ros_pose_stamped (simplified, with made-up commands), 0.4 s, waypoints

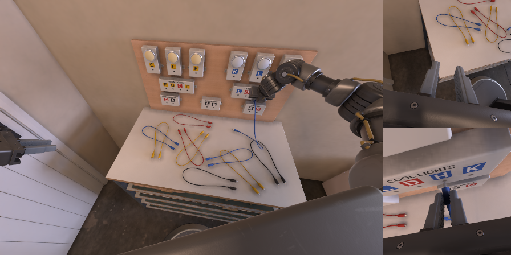R 666 -499 235, 53 -21 -82, -37 -93 -1, 11. L 488 391 337, 44 -50 -74, -75 -67 0, 25. Base. Head -13 50. Camera 125 -17 746, 63 -14 -77, -22 -98 0
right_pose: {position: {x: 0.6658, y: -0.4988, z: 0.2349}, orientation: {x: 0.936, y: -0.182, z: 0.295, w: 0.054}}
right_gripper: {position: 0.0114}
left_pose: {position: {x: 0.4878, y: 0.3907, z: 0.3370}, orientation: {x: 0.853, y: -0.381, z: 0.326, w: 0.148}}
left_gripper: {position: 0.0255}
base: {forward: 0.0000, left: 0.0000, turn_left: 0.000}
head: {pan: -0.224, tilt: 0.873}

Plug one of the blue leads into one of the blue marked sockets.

right_pose: {position: {x: 0.6766, y: -0.5032, z: 0.2358}, orientation: {x: 0.936, y: -0.182, z: 0.296, w: 0.055}}
right_gripper: {position: 0.0000}
left_pose: {position: {x: 0.4878, y: 0.3908, z: 0.3369}, orientation: {x: 0.853, y: -0.381, z: 0.326, w: 0.148}}
